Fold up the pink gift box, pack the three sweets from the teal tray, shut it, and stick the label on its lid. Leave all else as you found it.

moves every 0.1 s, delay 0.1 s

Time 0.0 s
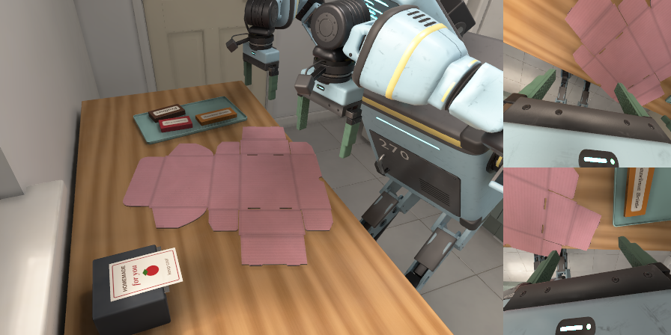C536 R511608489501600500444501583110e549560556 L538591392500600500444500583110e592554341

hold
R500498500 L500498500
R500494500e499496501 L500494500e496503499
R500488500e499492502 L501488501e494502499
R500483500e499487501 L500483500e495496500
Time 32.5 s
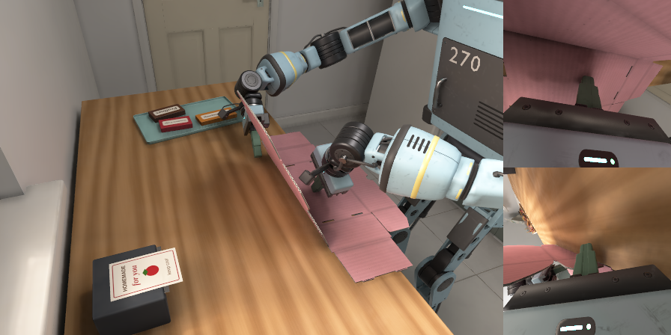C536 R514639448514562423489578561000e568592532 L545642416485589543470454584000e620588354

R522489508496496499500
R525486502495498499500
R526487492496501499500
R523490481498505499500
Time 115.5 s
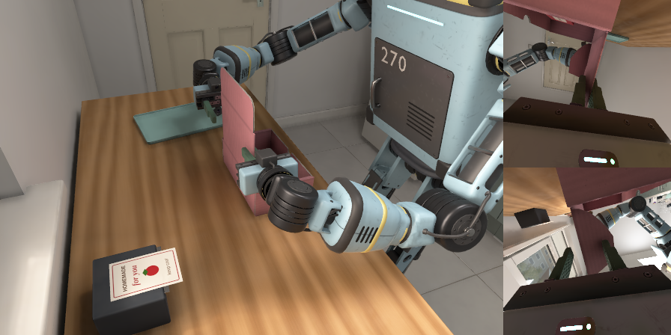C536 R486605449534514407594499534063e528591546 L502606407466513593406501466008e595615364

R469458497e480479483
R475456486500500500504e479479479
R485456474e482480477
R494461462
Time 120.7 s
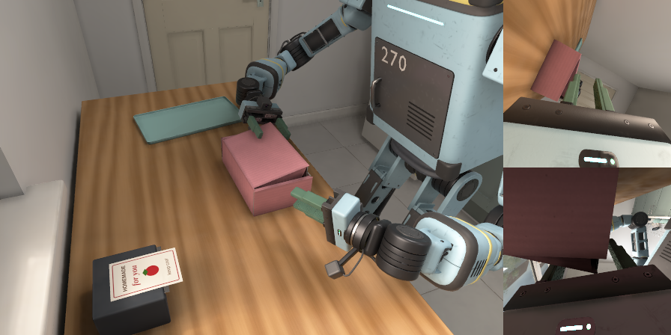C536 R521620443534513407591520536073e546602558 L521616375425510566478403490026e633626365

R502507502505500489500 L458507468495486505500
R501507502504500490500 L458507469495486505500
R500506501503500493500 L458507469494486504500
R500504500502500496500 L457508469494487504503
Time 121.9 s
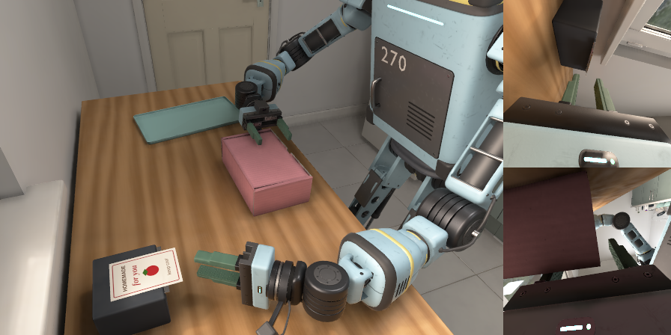C536 R521622444536513407593505537076e545602557 L480624345404505528495400501029e600619368

hold
hold
R499491500505500500489 L487500495
R498479499510500502469 L476500491500499500497
R491472496514500504500 L476499492
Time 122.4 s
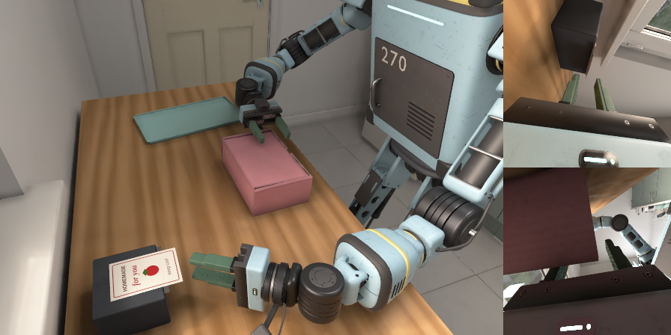C536 R521618444535520409593504537051e542598559 L475624343404505527496400501026e594615367

R487476495517501505477 L483502495500500499494
R482480493517501505500 L490501496
R479483491516501505482 L494500497500500500480
R476488490515501504500e473476481 L498501499
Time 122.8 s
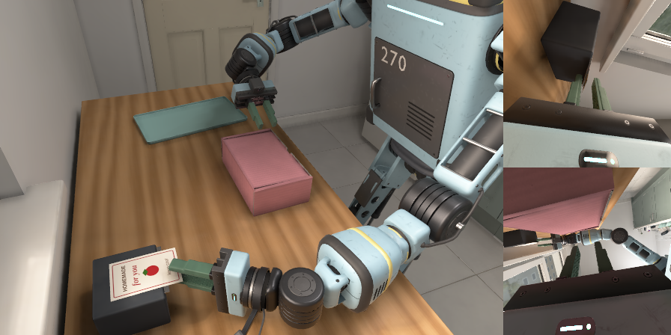C536 R513609441532545417593502537014e530585556 L470624341404505527495400501006e588610365

R473491489514500504486
R472494488513500504500
R474496489511501504500
R484498493507501502500
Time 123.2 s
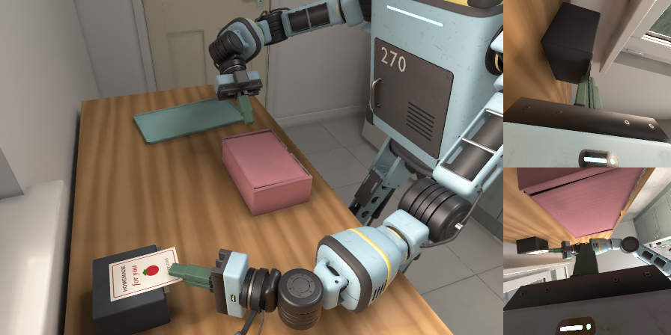C536 R501606435528562427593500536000e520577545 L470624341404505527495400501000e588611365

R495500498
hold
hold
Le503499494
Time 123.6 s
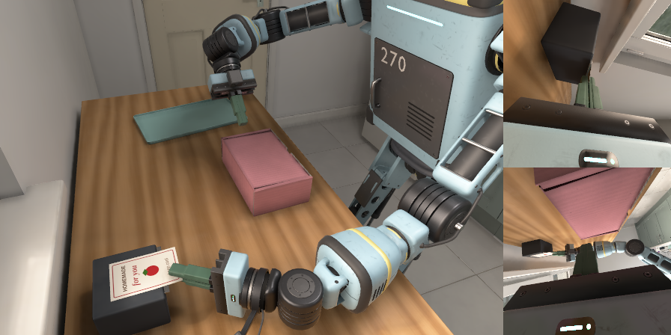C536 R500606435528564428593500536000e519577543 L470624341404505527495400501000e588611365

R500500500 Le507498488
Le507497486
Le507497486
Le506496486
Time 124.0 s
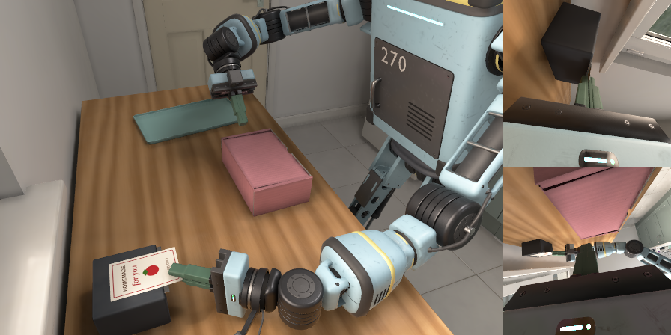C536 R500606435528564428593500536000e519577543 L470624341404505527495400501000e591610360

L500500501e505495487
Le505494487
Le504494487
Le503494488
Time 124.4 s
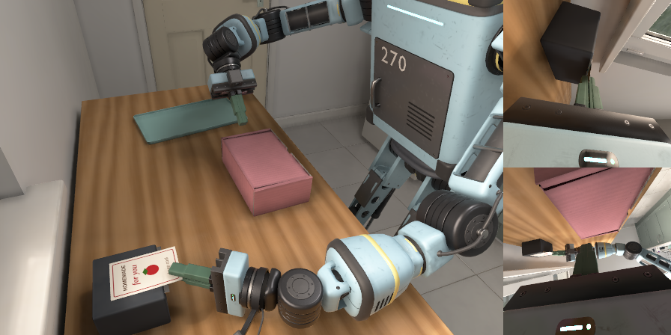C536 R500606435528564428593500536000e519576543 L470624342404505527495400501000e593608354

L500499499
L501498500
L502496500e505499493
L503493501e508499491
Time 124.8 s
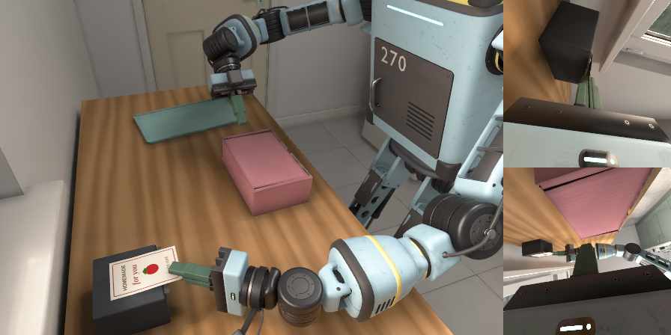C536 R500606435528564428593500536000e519577543 L470623341404505527495400501000e594606351

L507489502e512500490
L511484503
L516478505
L521470509
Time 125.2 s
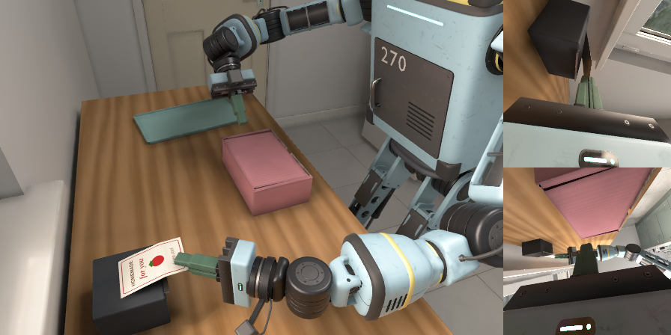C536 R500606435528564428593500536000e519576543 L474616343404505527495400501000e602606345

L525471518500500500500
L528482532
L528492544500500500500
L526495548e512468472
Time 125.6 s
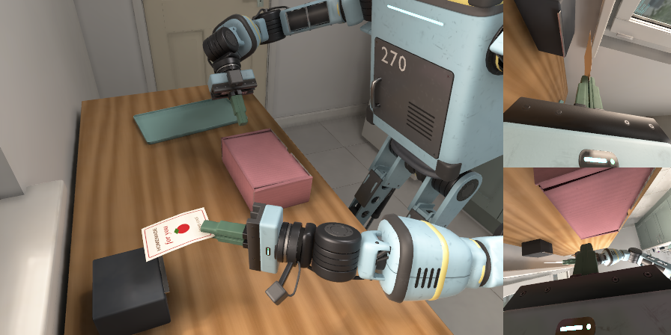C536 R500606435528564428593500536000e519577543 L488607359404505526495400502000e615598332

L524496548
L523500547
L523501548500500500500
L523500548
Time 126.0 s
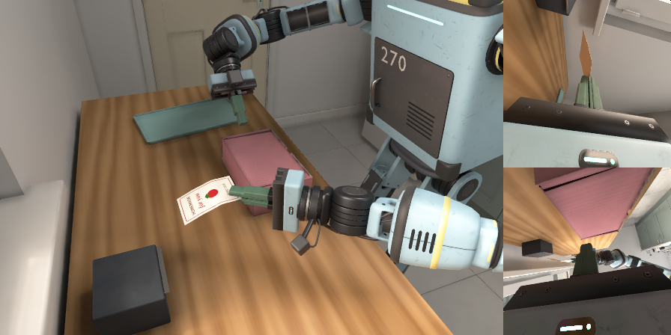C536 R500606435528564428593500536000e519576543 L497607377403505526495400501000e615588325

L523499548500500500500
L524499548
L525500547500499500500
L526501547
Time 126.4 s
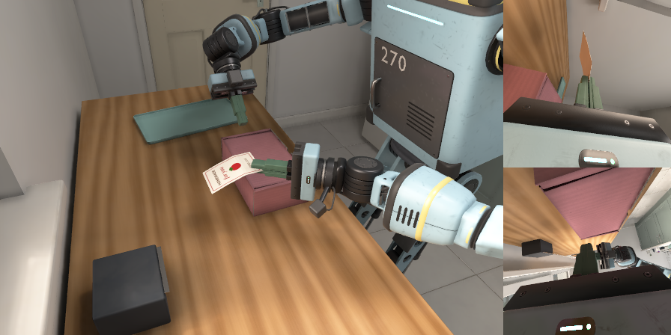C536 R500606435528564428593500536000e519576543 L509607401403505525495400501000e611591328

L526502546
L526503545
L525503545e495529526
L525504546e495531530
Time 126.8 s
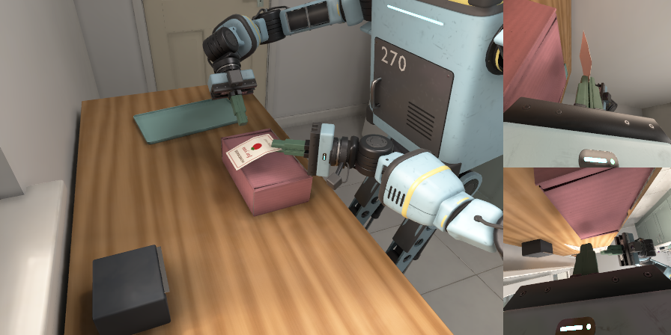C536 R500606435528564428593500536000e519576543 L520608421403505525495400501000e608602337

L521504537e495523526
L510501518e498510513
Le500502504
hold
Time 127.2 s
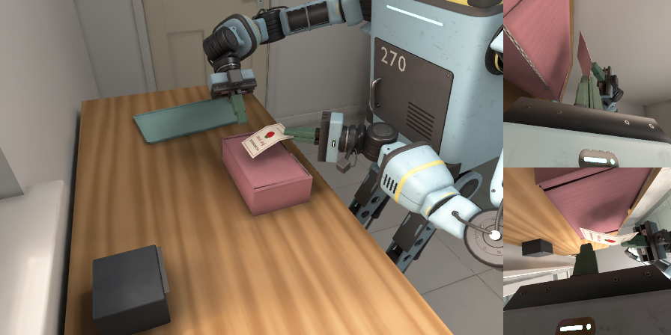C536 R500605435528564428593500536000e519576543 L524609428403505524495400502000e607608344

L500501499
hold
L500500500500499500500
L501500501
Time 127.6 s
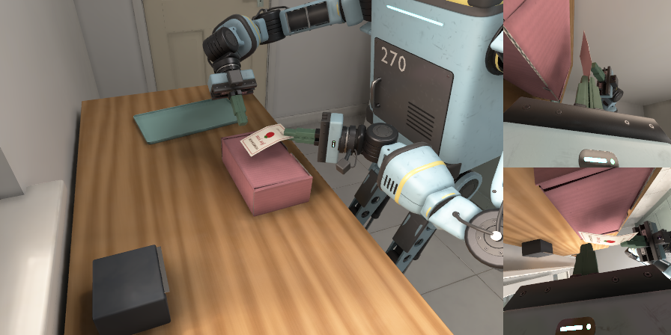C536 R500606435528564428593500536000e519577543 L524609428403505524495400501000e607608344

hold
hold
hold
R501508492 L497509499
R502516484 L494519498
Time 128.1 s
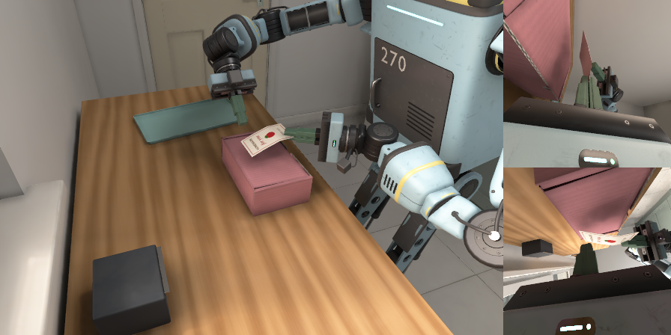C536 R500607434528564428593500536000e519577542 L524610428403505524495400501000e608609345

R503519481 L495522499
R503518481 L498519500
R503519482 L501516500e503502502
R502518484 L501511500
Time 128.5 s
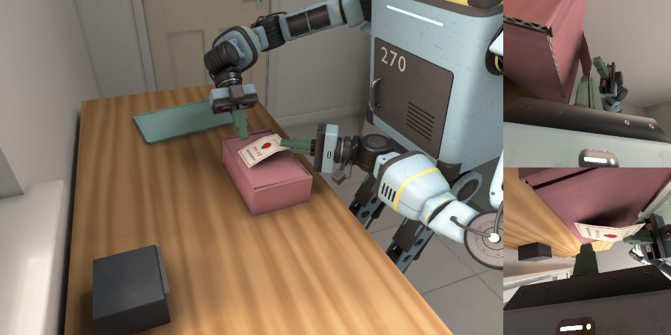C536 R502615425528564428593500536000e519582535 L523619428403505524495400501000e610611346

R501516490500500501500 L500506500
R500514497
R500512500 L500500500
R500510501 L500500500500500500512
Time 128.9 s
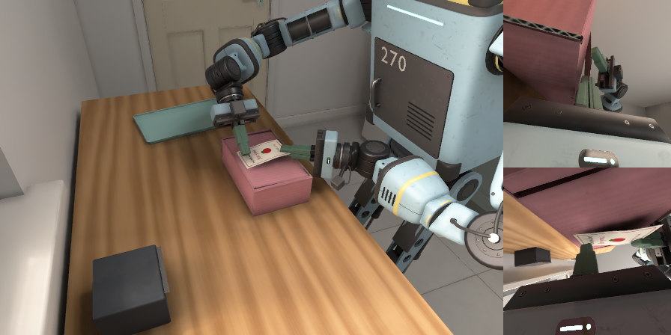C536 R502621423527564428593500536000e520585532 L523621428403505524495400501000e610611346

R500506500 L500499500
L500499500500500499506
R500506501 L503500501500500499500
L508500503
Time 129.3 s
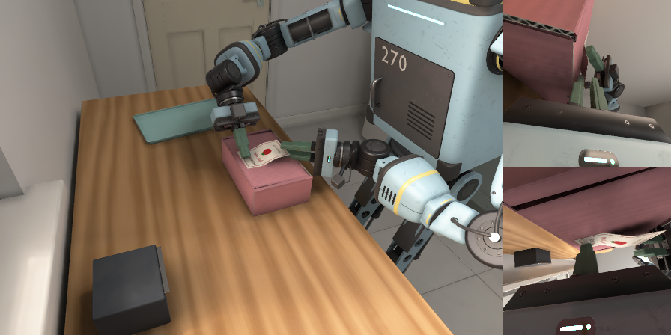C536 R502622422527563428593501536000e520585532 L523620428403505524495400501013e610611346

L518500507
R502506502 L527498507500500500509
R506507503 L530489495
R512508505 L532482482500500500508
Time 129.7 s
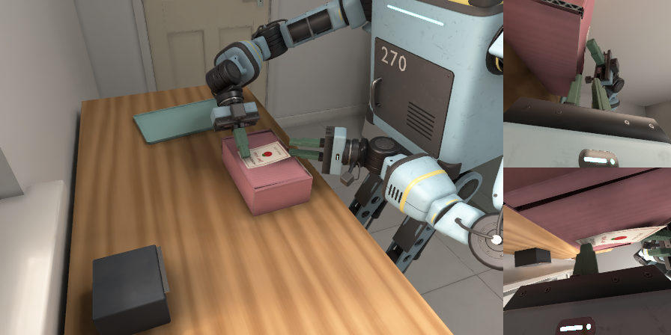C536 R502622423527563427593501536000e520585533 L532619430403506524495400501022e616612345

R520509508 L532478477e523483473
R525510511 L530480478
R528510512e505499517 L517487487
R530510513
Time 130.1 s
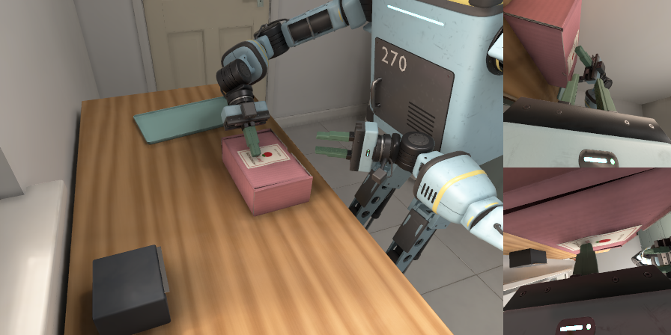C536 R513622426527563427593502536000e522585540 L546610421403506524495400501030e625606336

R528511513
R523509510 L498500500
R516508507
R510506505
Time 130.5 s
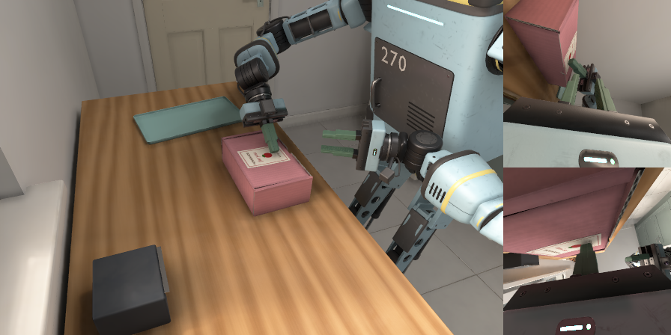C536 R522622431527563427593501536000e524585546 L546609421403505524495400501030e625606336

R504499503
R500490504502500499512
R495480515500503499500
R492476530498507500523
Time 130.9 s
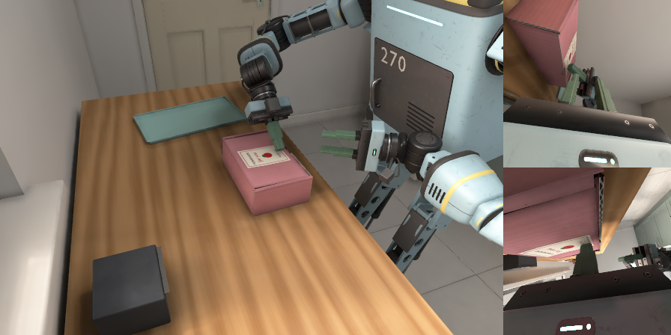C536 R523619432527564428593500535009e525583549 L545609421403505524495400501030e625606335

R491477538497509499500
R492479540496509499513
R493481540495510499500
R496483541495511499512
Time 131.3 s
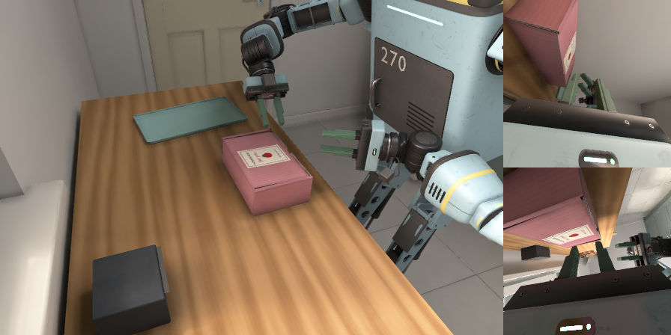C536 R519608451516559421598501520038e534575568 L545609421403505524495400501030e625606336

R499486542494511499500
R501489539495510499500
R501494524497506499500
hold
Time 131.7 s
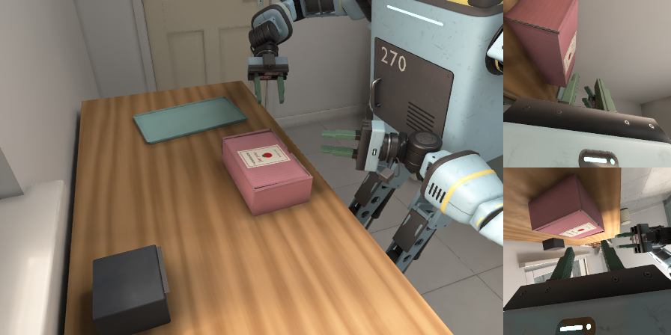C536 R518603467505554416600500506050e547564583 L546609421403505524495400501030e625606335

hold
R500500499
hold
L501500500
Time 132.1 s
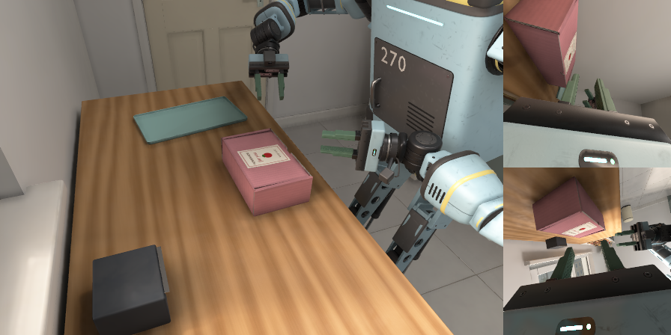C536 R518603467505553415600500506050e547564583 L545609421403505524495400501030e625606336

hold
hold
hold
hold
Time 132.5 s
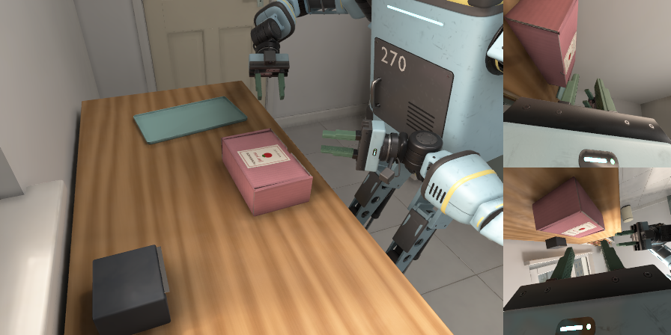C536 R519603467505553415600500506050e547564583 L546609421403505524495400501030e625606335

hold
hold
hold
hold
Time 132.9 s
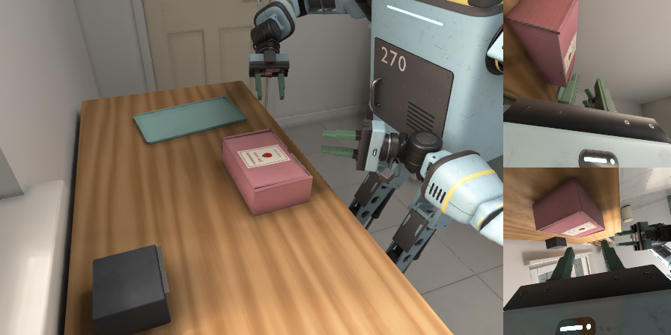C536 R519603467505553415600500506050e547564583 L546609421403505524495400501030e625606335

done
